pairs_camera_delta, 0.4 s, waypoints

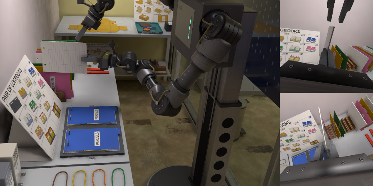R -275 -255 1400, -61 69 39, 6 -45 89, 20. L -259 -158 1435, -100 -5 3, 5 -36 93, 2. Base. Camera 1616, 5 -89 -46

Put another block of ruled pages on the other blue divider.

R: position x=-11 y=-19 z=+34 rotation rx=+0.2 ry=-1.4 rz=-0.8 | L: position x=+29 y=+32 z=-33 rotation rx=-16.8 ry=-0.8 rz=-2.2 grip=-2 | base forward=+0 left=+0 turn_left=+0.0
